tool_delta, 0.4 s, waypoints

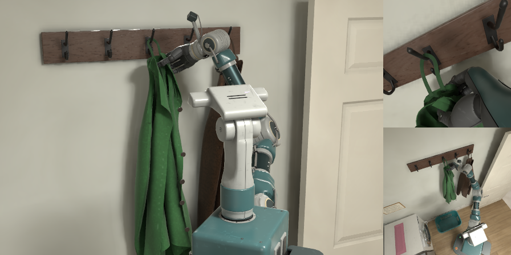R -109 203 1685, -88 47 -2, -1 2 100, 19, tips 16 32 122, 22 65 125, 4 68 124, -12 71 121, -27 66 109. Camera 1942, 0 24 97, 100 1 0

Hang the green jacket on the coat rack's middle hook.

R493513509492506484485t501519493i499482494m500499500r499498499l500499500
